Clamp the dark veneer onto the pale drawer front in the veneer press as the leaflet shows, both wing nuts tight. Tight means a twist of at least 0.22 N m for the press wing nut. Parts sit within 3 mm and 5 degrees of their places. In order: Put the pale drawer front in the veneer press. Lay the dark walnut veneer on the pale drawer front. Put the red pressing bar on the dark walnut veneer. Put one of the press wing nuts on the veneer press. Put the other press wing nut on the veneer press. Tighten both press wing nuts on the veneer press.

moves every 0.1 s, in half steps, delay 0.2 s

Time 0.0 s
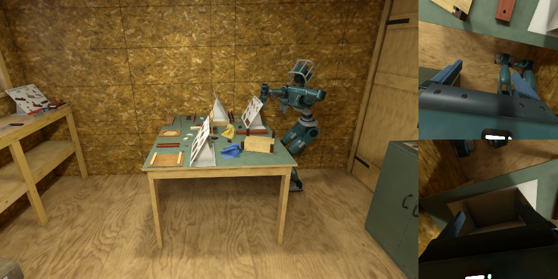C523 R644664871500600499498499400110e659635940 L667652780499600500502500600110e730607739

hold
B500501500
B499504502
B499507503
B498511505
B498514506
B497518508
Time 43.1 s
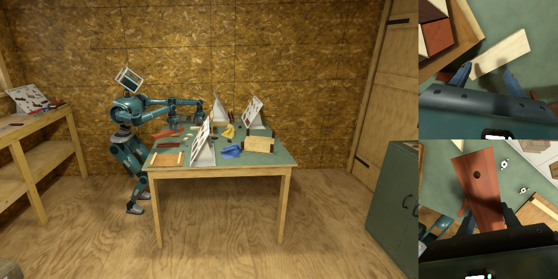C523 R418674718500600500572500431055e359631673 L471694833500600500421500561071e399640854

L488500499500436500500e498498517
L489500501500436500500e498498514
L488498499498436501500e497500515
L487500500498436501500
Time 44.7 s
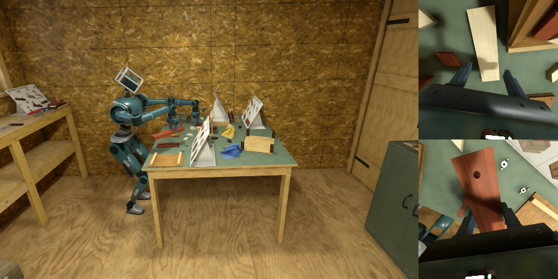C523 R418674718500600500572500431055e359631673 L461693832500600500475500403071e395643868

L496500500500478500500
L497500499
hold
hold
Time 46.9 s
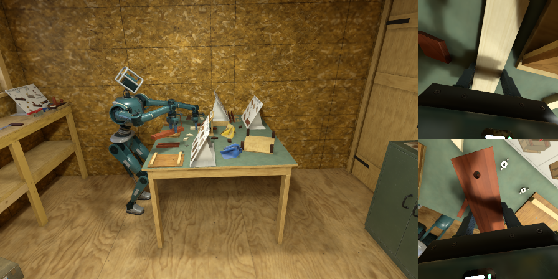C523 R418674718500600500572500431055e359631673 L460707832500600500505500400054e394648868

L498410501
L484402513500492500500
L458412531500478500500
L433440549498466501500
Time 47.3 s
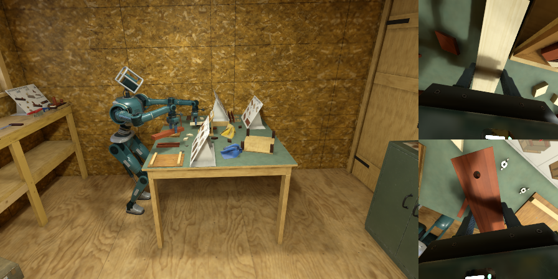C523 R418674718500600500572500431055e359631673 L460691832500600500506500400054e394643869

L417472561499458503500e446494591
L406494567501454502500e431498597
L403500569501452502500
L403500569499450503500
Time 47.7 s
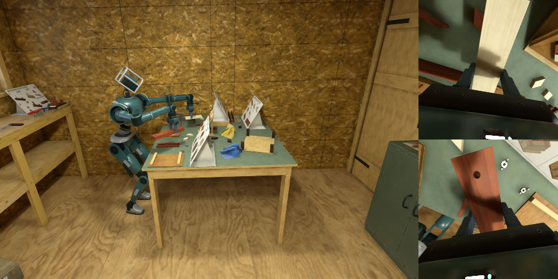C523 R418674718500600500572500431055e359631673 L444680844501600500533500406054e386639885

L403502569499450503500
L401502570499450503500
L403500569500450500500
L403500569500452500500
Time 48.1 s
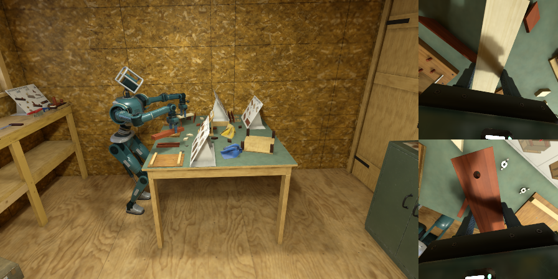C523 R418674718500600500572500431055e359631673 L423680859500600500565500424054e368639904

L403500569499452503500
L403500569499450503500
L405500568501450502500
L405502568501452502500e368472510
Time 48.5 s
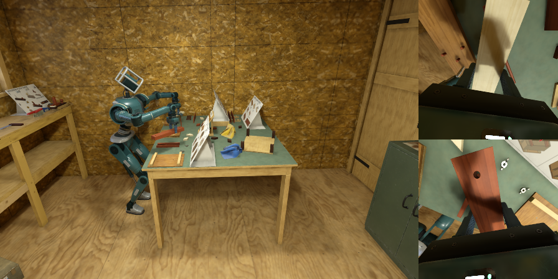C523 R418674718500600500572500431055e359631673 L404680873500600500586500449054e343635916

L405502565500452500500e369478496
L419510556500458500500e385480488
L439528543501470502500e420486485
L462540527501482502500
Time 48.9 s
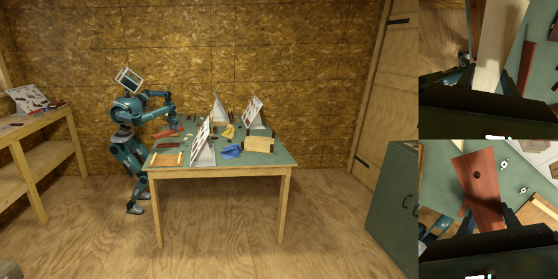C523 R418674718500600500572500431055e359631673 L383681888500600500599500485054e314629918

L484542513500492500500
L496530505
L498512501
L500502500500500500500
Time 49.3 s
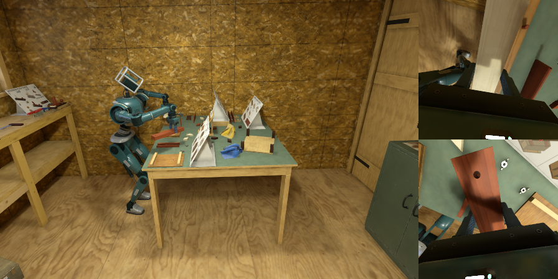C523 R418674718500600500572500431055e359631673 L374689894500600500600500501054e302627916

hold
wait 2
L507502501501498506500
L515504503504498512500
L523508506504500516500
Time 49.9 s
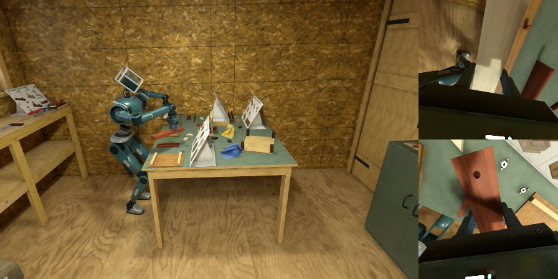C523 R418674718500600500572500431055e359631673 L374690894500600500600500501054e302627916

L525510505503500519500
L522508504504498516500
L515506503504498512500
L507512501502500508500
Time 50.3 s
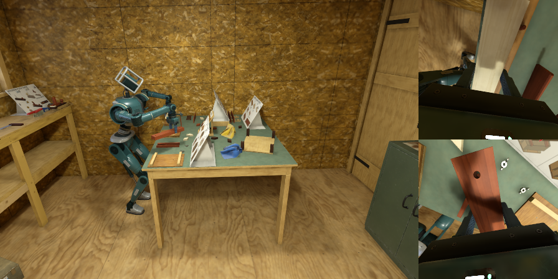C523 R418674718500600500572500431055e359631673 L379692895488599502599512502054e314628918

L503520501
L504514498
L506504495
L504504495499500489500
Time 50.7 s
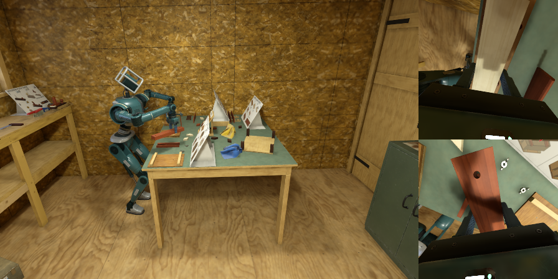C523 R418674718500600500572500431055e359631673 L381695896481598503598518503054e321630919

L504506498497500477500
L504508498495498473500
L504508498494500476500
L504504498497500486500
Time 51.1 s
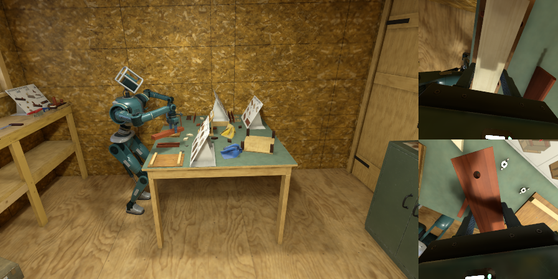C523 R417674718500600500572500431055e359631673 L381696895489599502599511503054e317628918

hold
L504500498501500497500
hold
hold
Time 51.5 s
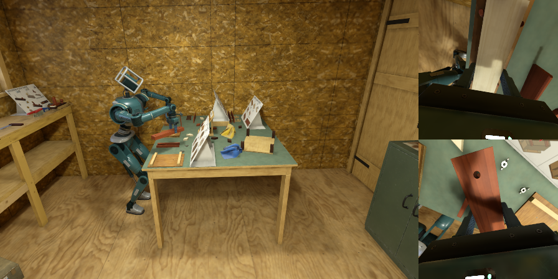C523 R417674718500600500572500431055e359631673 L381697895500600500600500502054e311627918

L502506499
L500512500
L500514500
L500510500
